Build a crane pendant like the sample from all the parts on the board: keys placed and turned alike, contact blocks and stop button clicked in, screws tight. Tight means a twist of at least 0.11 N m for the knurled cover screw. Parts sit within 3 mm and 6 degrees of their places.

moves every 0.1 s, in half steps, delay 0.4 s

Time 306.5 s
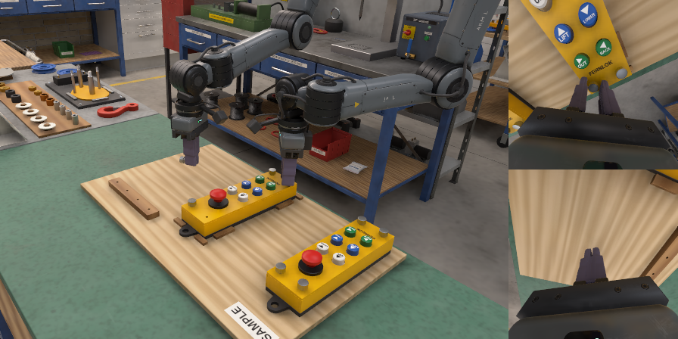C527 R467622496502600499465500406002e527550560 L525621477500600500491500600024e605560484

L500500500500386500500
L500500500498386499500
L500500500498386499500
L500500500499384502500
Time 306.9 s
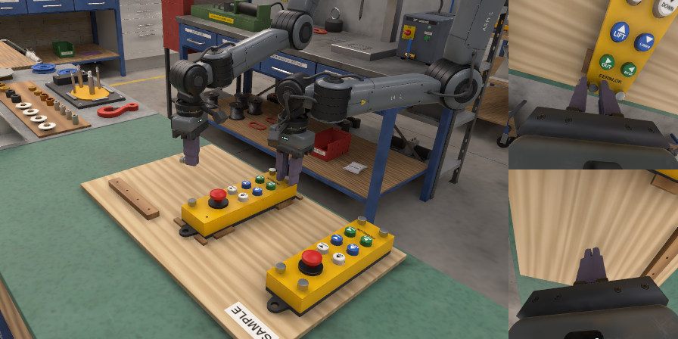C527 R467622496502600499465500406002e527550560 L525621477500600500417500555024e610560485

L500500500499384502500
L501500498500386500500
L498500499500386500500
L500500500500384500500
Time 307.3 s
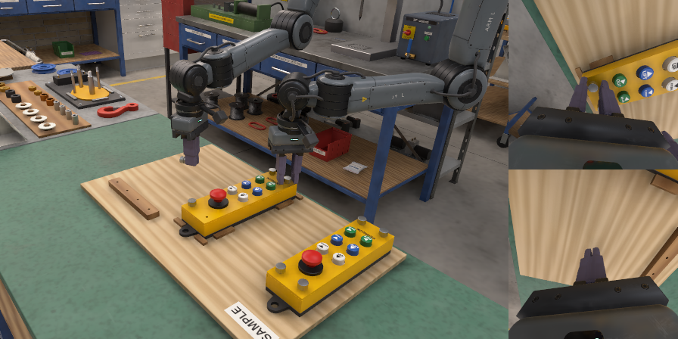C527 R467622496502600500465500406002e527550560 L525621477500600500405500470024e613561486

L500500500500384500500
L500500500500386500500
L500500500500386500500
L500500500500384500500
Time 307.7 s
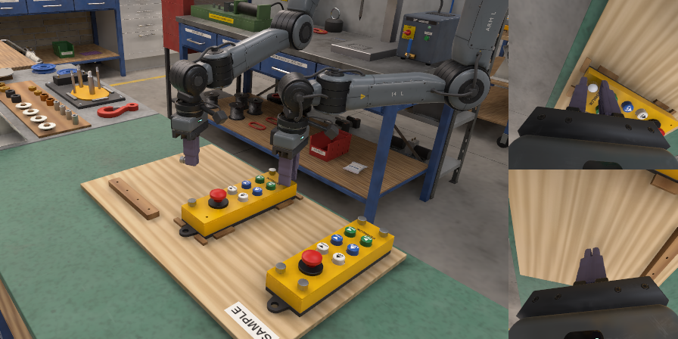C527 R467622496502600500465500406002e527550560 L525621477500600500464500407024e615561485

L500500500498384499500
L499500502498386499500e474500494
L498500499500386500500
L500500500500384500500
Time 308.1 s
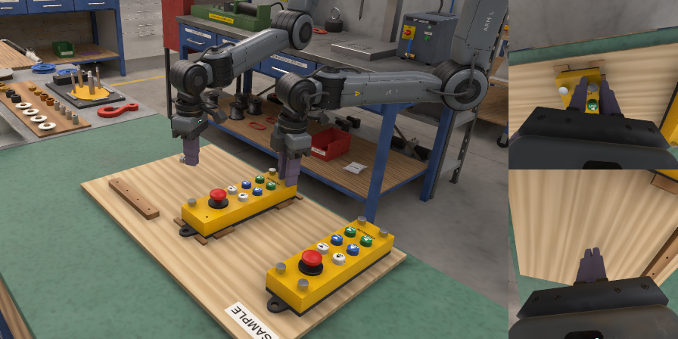C527 R467622496502600500465500406002e527550560 L525621477500600500550500414024e614561485

L500500500500384500500
L500500500500386500500e479498499
L500500500500386500500e488500497
L501500498498384499500e495500497
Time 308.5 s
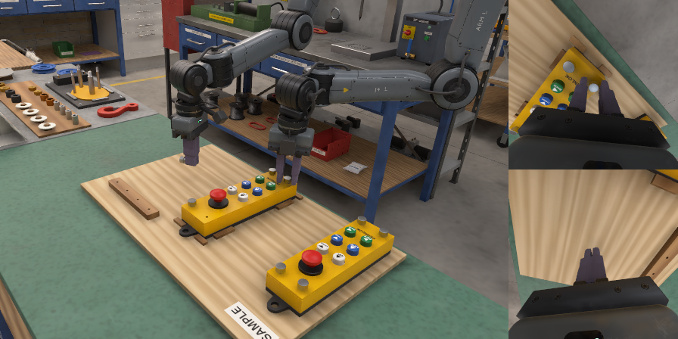C527 R467622496502600500465500406002e527550560 L525621477500600500599500485024e609560484

L500500500500384500500e499498497
L500500500500384500500e500500500
L500500500500384500500e501500498
L498500499500386500500e498500499
